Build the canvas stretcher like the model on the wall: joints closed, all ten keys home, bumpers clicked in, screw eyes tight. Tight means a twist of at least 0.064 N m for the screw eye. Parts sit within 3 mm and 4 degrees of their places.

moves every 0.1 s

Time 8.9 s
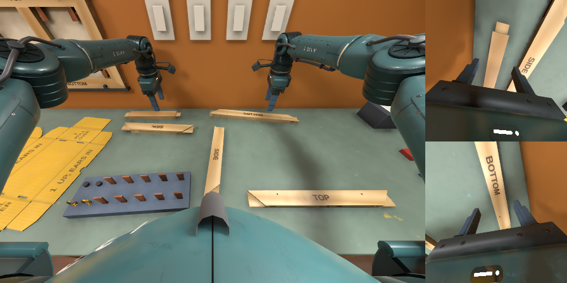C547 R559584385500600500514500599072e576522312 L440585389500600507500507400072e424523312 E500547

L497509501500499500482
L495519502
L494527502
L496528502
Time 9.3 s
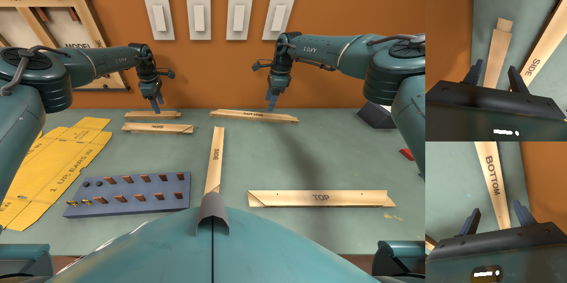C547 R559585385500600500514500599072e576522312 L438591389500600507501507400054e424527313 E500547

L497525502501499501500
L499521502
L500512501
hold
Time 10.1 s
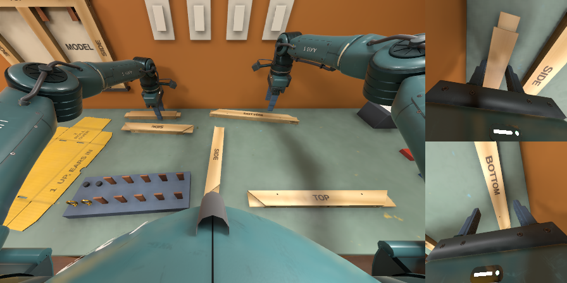C547 R559584385500600500515500599072e576522312 L437600390499600507501507400042e425532314 E500547

L500500500500500500460
L500500500500500500490
L500500500500500500490
L500500500500500500490
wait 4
L500493500
L500484500
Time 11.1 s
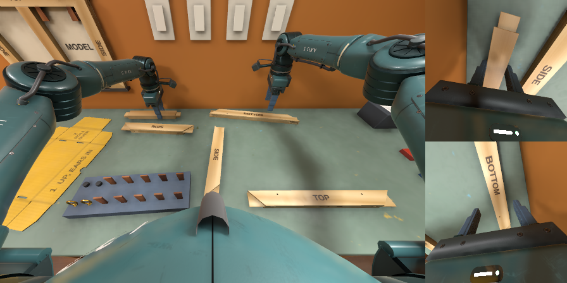C547 R559585385500600500514500599072e576522312 L437599390499600507501507400040e425532314 E500547

L500475500
L500471500
L500473500
L500479500
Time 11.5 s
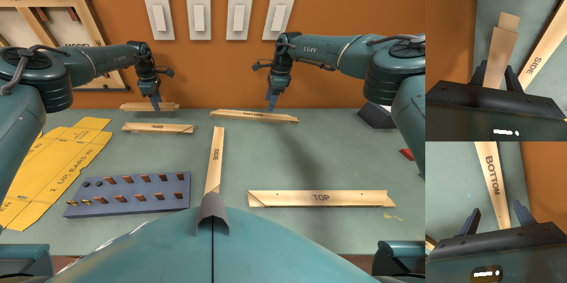C547 R559584385500600500514500599072e576522312 L437588390499600508501508400040e424526313 E500547

L500489500
hold
hold
hold
hold
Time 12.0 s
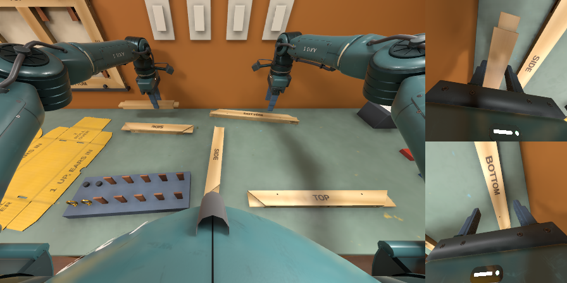C547 R559584385500600500514500599072e576522312 L437585390499600507501507400040e424525313 E500547

R498511502500500500486
R496523504
R495533504
R495534505
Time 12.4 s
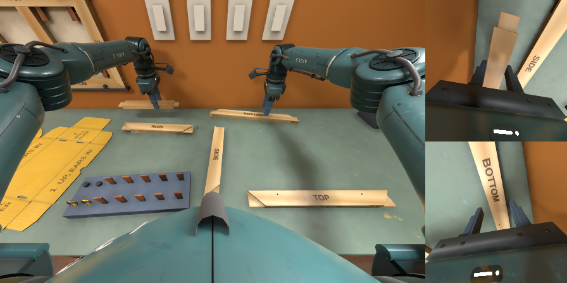C547 R557594386500600500514500599058e574527313 L438586390499600507501507400040e424525313 E500547

R496530503
R498523502
R500513500
hold
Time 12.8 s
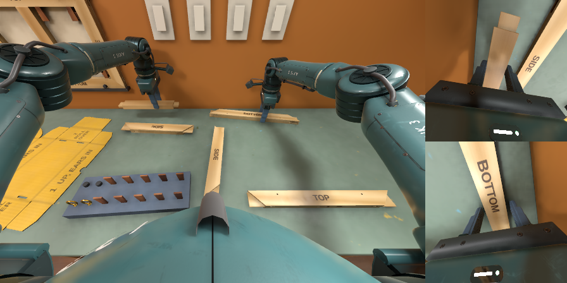C547 R556602386500600500514500599058e572533314 L437586390499600507501507400040e424525313 E500547

hold
R500499500500500500460
R500500500500500500460
R500500500500500500460
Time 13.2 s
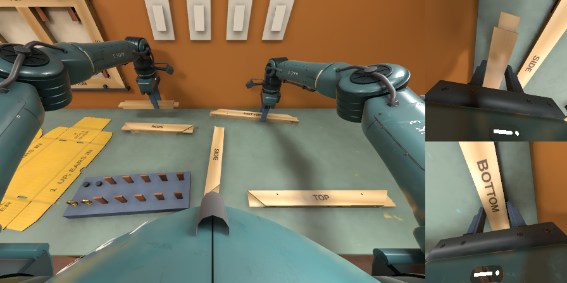C547 R556602386500600500515500599042e572533314 L437586390499600507501507400040e424525313 E500547

R500500500500500500460
R500500500500500500490
R500500500500500500490
R500500500500500500490
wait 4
R500490500 L507498494499494500500
R502480497500501500500 L515497487499486500500
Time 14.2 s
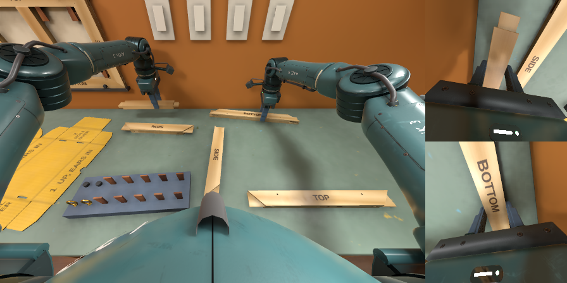C547 R557602386500600500514500599042e572532314 L438585389499600507504507400040e424524312 E500547

R510474488501505500500 L524496479499477500500e492480493
R519475476500510500500 L531495473499470499500e494477493
R527477465500514501500 L537494468498465499500e495481494
R532479458500516501500e556473468 L539494466498463499500
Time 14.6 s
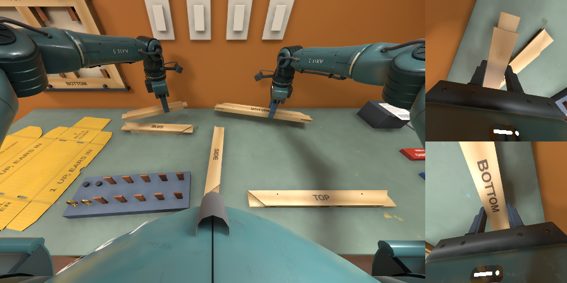C547 R563591378501600500527499596042e587520308 L451584379497600505543505410040e421516310 E500547

R534480455500517500500e555481463 L539494465498462499500
R535481454499518500500e552491460 L540495465498461499500
R535480454499518501500e547494458 L540495466498461498500
R535480453500518501500 L540495466499462498500
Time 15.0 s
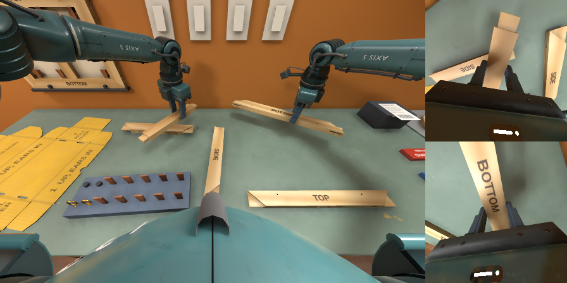C547 R578583359500600500550500586042e609515291 L467582365497600501584503446040e424508308 E500547

R535480453500518500500e540504453 L538494467499464498500
R536480454499518500500e537511452 L535495470499466498500
R537481454499518500500 L528496477499473499500
R536481455499518500500 L520497483499480499500
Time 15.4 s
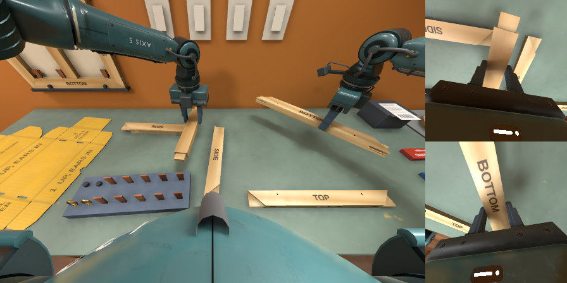C547 R593575339500600500571500571042e624518271 L482580353499600500600501490040e429501306 E500547

R532482457499517500500 L510498491499489499500
R529484462499515500500 L503499497
R524487470500512500500
R518490477500509500500
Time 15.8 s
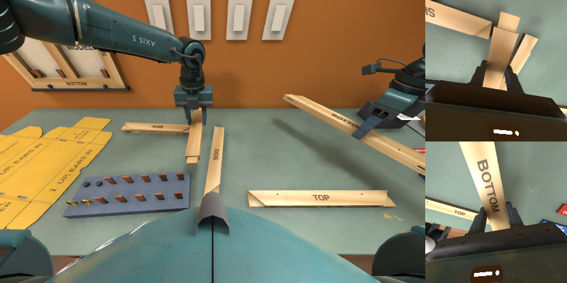C547 R604569324500600500584500554042e632526254 L484580350500600500600500500040e431500306 E500547

R510494487499505500500
hold
hold
hold
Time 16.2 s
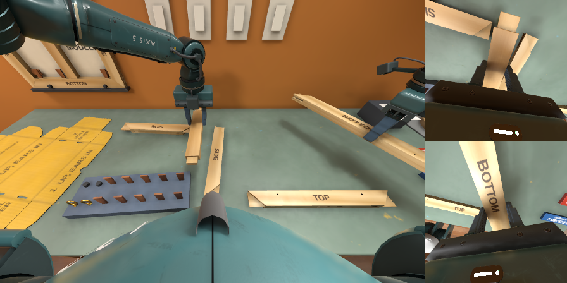C547 R607567320500600499587500550042e633527251 L484580350500600500600500500040e431500305 E500547

hold
R501500500501500500500
hold
R500499500 L500500500 B499498500
B499494500
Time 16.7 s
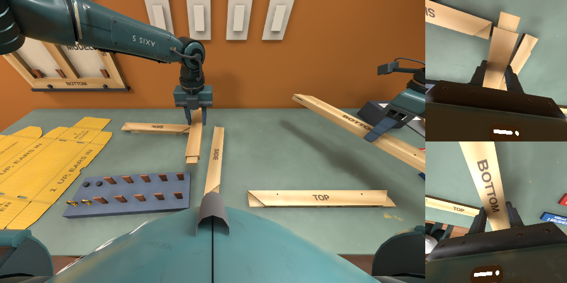C547 R607567320500600500587500550042e633528251 L484580350500600500600500500040e431500305 E500547

B500490500
B501485500
L500500500 B501481501
B500478501
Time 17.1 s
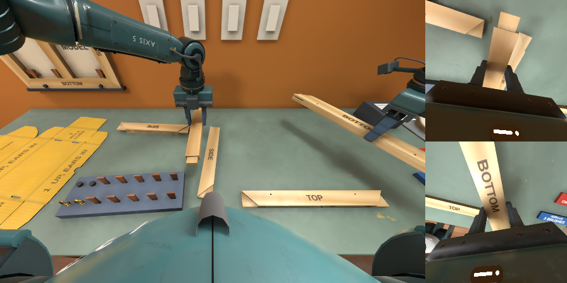C547 R607567320500600500587500550042e633528251 L484580350500600500600500500040e431500305 E500547

B500475501
B500471500
B501468500
B501466501
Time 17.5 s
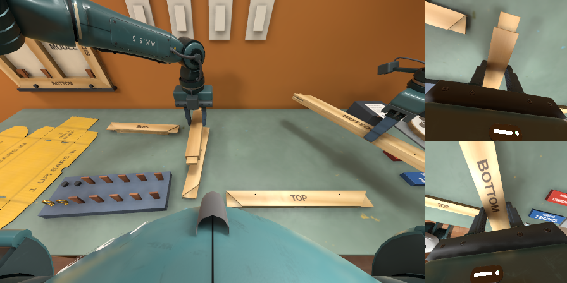C547 R607567320500600500587500550042e635528251 L484580350500600500600500500040e432500306 E500547

B501464501
B500462501
B500461501
B501460501
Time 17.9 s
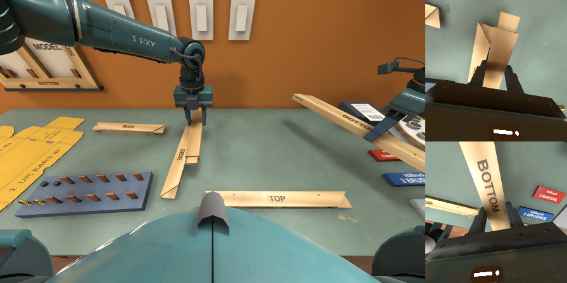C547 R607567321500600500587500550042e633528251 L484580350500600500600500500040e430500306 E500547

B501460501
B501461501
B500462501
B500463500
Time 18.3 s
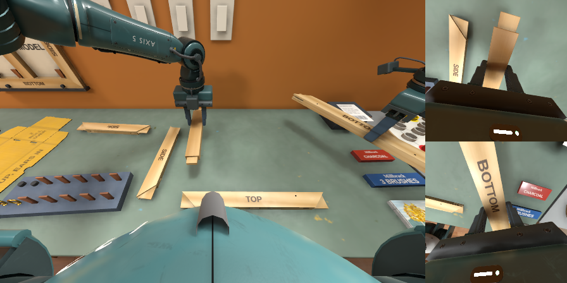C547 R607567321500600500587500550042e633528251 L484580350500600500600500500040e431500306 E500547

B500465500
B501467501
B501470501
B501472501
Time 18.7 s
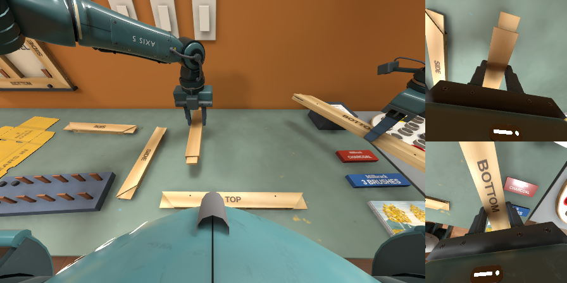C547 R607567320500600500587500550042e633528251 L484580350500600500600500500040e431500305 E500547

B500476500
B500479500
B500483500
B500487501
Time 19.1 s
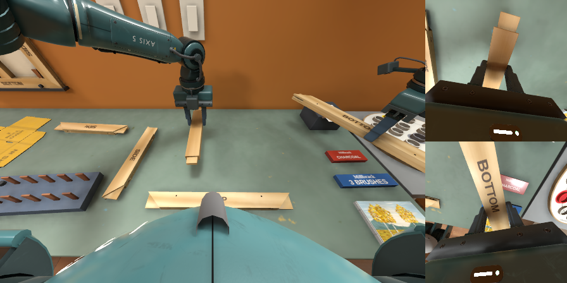C547 R607567321500600500587500550042e633528251 L484580350500600500600500500040e431500306 E500547

B500492500
hold
hold
hold
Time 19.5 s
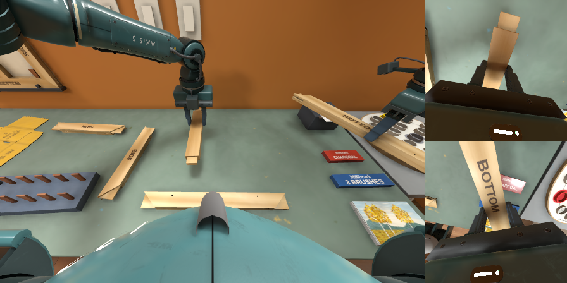C547 R607567321500600500587500550042e633528251 L484580350500600500600500500040e430500306 E500547

hold
hold
L500510500
L499521499
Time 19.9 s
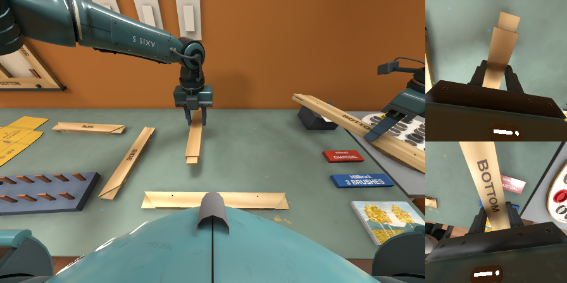C547 R607567321500600500587500550042e633528251 L484581350500600500600500500040e431501306 E500547

L499534499e499519509
L500539499500501500500e497526511
L500537499
L500527499
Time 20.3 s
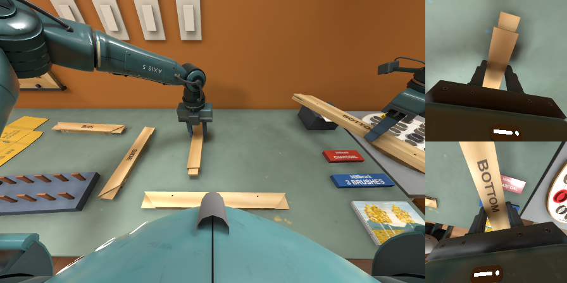C547 R607567320500600500587500550042e633528251 L484596350500600499600500499040e430510310 E500547

L500514500
hold
L500500500
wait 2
L500500500500500500520
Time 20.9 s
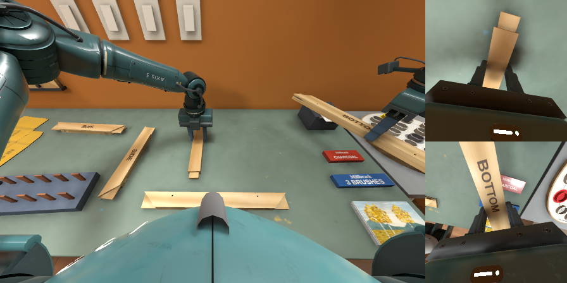C547 R607567321500600500587500550042e633528251 L484600350500600500600500499040e431512311 E500547

hold
hold
hold
hold
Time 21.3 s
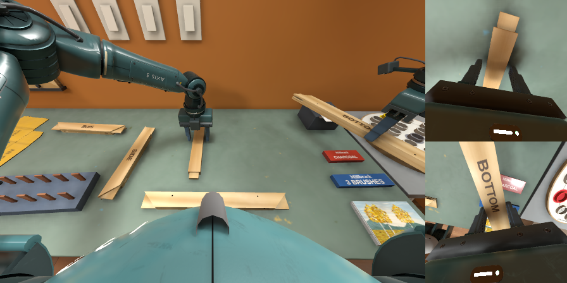C547 R607567321500600500587500550042e633528251 L484600350500600500600500499060e431512311 E500547

hold
L500494500
L500484500
L500476495500504500500
L500474485500511500500
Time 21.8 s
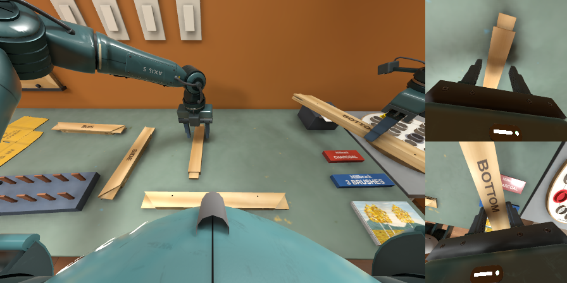C547 R607567320500600500587500550042e633528251 L484595350500600500600500498060e430509309 E500547

L502478472500520500513
L503486460500529500500
L503493453500535500500
L503495450500537499500
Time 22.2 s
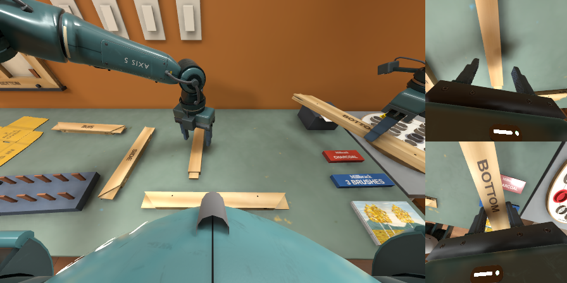C547 R607567321500600500587500550042e633528251 L485588334500600500591500460073e424503305 E500547

L504495449500537499500e490490492
L504495449500537500500e494490493
L504495449500537500500e496492494
L504495449499537500500e497495496
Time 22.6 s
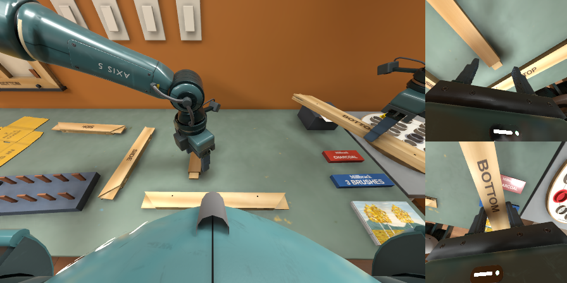C547 R607567321500600500587500550042e633528251 L487586313500600501557500418073e421499302 E500547

L503495450499536500500e500495497
L503495452499535500500
L503496459500530500500
L502497470500522500500
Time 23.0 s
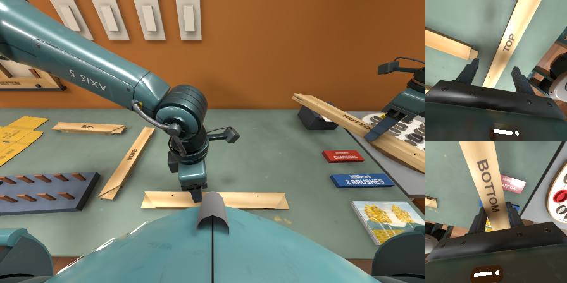C547 R607567321500600500587500550042e633528251 L489584294500600500511500401073e422497301 E500547

L501498482499513500500
L501499492499506500500
L500500498
hold
